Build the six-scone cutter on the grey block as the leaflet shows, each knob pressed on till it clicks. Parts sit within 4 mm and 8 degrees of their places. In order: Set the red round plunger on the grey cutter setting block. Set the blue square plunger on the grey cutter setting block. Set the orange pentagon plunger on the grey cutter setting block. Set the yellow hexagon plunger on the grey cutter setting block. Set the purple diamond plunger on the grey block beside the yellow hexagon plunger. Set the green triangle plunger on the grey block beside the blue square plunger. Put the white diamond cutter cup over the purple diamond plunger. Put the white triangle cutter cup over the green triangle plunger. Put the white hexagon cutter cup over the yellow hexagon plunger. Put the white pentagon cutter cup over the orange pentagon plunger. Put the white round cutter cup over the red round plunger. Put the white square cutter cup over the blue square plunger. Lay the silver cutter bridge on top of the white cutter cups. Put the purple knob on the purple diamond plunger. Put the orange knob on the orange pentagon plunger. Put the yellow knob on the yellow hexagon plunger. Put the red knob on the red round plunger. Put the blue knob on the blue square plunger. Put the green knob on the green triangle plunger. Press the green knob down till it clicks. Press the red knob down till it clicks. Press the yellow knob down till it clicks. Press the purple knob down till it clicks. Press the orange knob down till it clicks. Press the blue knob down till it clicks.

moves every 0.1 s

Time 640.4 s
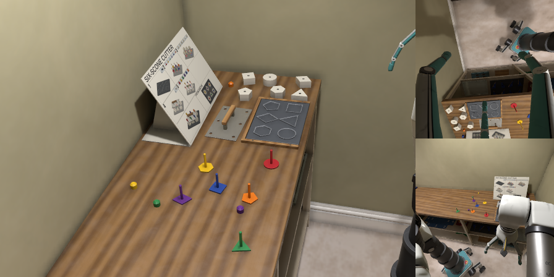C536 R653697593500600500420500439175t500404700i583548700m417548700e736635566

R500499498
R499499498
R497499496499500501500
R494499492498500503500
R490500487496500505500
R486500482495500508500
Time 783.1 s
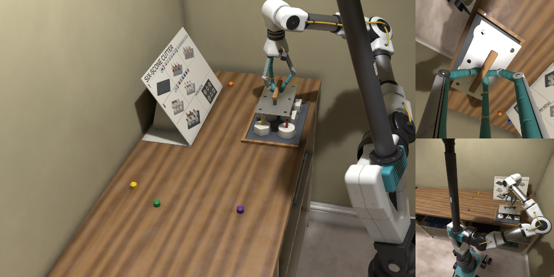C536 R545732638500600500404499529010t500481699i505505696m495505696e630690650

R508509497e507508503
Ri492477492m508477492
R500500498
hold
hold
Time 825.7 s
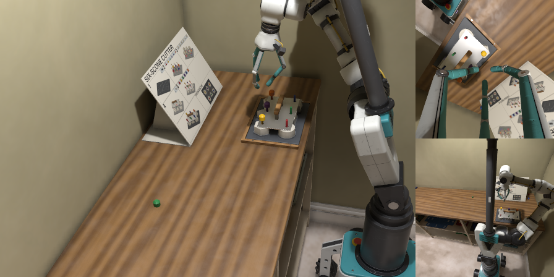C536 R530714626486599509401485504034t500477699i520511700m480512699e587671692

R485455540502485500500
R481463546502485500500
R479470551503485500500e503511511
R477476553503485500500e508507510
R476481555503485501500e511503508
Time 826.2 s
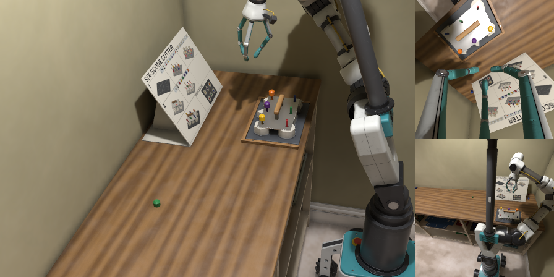C536 R520699649484599507403486481034t500477699i520511700m480512699e589675696

R475485555503484501500e510503507
R474490556503484501500e507505507
R474493557503485501500e502506506
R474495556503485501500e499509506
R474498556503485501500e493511505
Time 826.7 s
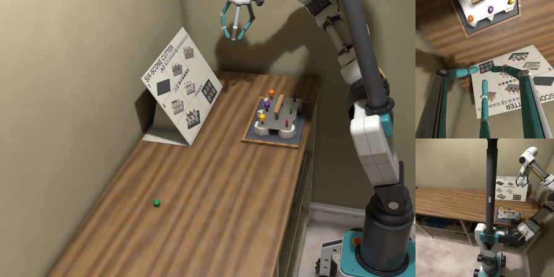C536 R508695675482598506410486458034t500477699i520511700m480512699e592676698

R473502556503485501500e489512504
R472505556503485501500e487513503
R472507555503484501500e484511500
R472511554504484501500
R471516552504485501500
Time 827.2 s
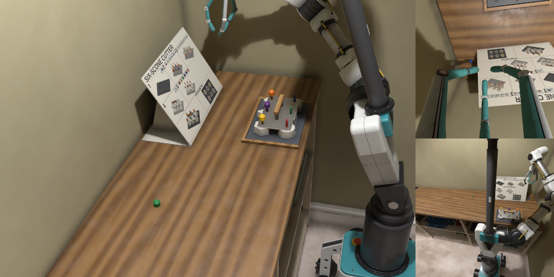C536 R495699700480598504423487437034t500477699i520511700m480512699e586680698

R471520550504485501500
R471524548504485502500
R472530545504485502500
R472536541504485502500
R473541536504485501500e477518495
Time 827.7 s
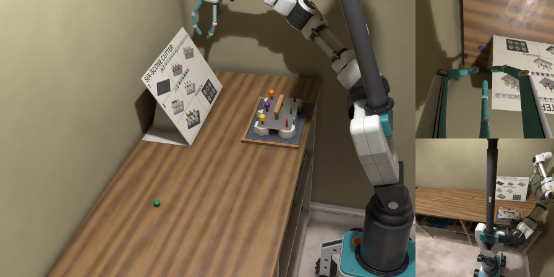C536 R483711720478597504439489422034t500477699i520511700m480512699e576687697

R474546531504485501500
R475549526504485501500
R477553522504485502500
R478555517503485502500
R481555512503485502500
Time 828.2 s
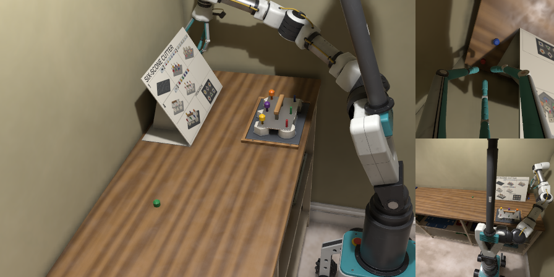C536 R470737733476597502461493408034t500477699i520511700m480512699e568698697

R484552507503488501500e491526503
R487546503503491501500
R491535501
R495523500
R498514498
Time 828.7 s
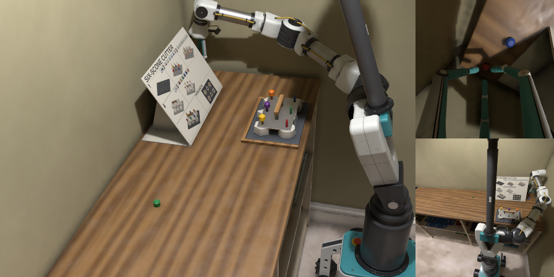C536 R464754735475597503471495404034t500477699i520511700m480512699e567707699

R500506498
hold
hold
R503503497498505500500
R504509497497510501500
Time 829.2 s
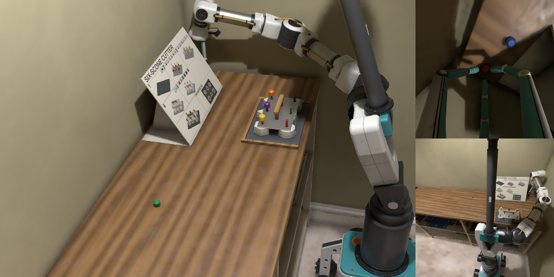C536 R464756735475597502468494406034t500477699i520511700m480512699e567708700

R502515497497511501500
R500518498498508501500
R498515498
R498511498
R500505499
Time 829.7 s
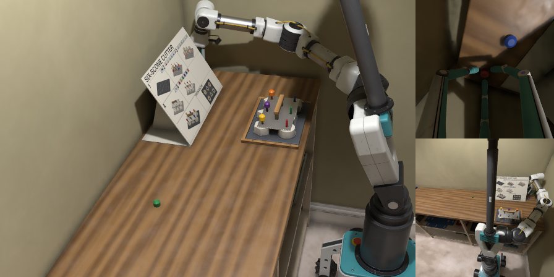C536 R464763735474597502459491409034t500477699i520511700m480512699e569712702

hold
R501499498
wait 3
Rt500502500i498499500m502498500
Rt500504500i496498500m504497500
hold
Rt500504500i496498500m504498500
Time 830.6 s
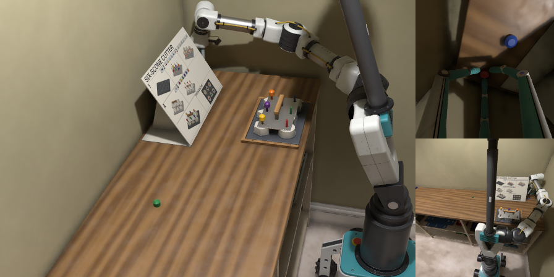C536 R463764735474597502460491409026t500480699i517510699m483509699e569712702

Rt500504500i496498500m504498500
Rt500504500m504498500
Rt500504500i496498500m504498500
Rt500502499i496498499m504497498
Rt500506498i491494497m509494496
Rt500508497i489493495m512493495
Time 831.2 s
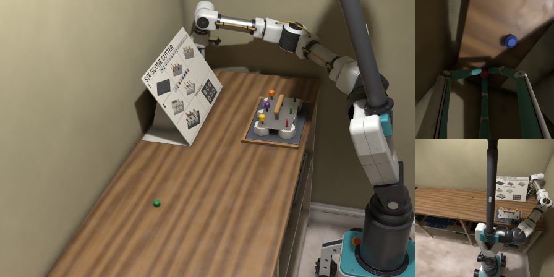C536 R463764735474596502460491409019t500484699i513508699m487507699e569712702

R502497498m511494496
R502488498i490494496
R502476498
R502459497e484479482
R504448496500501500500
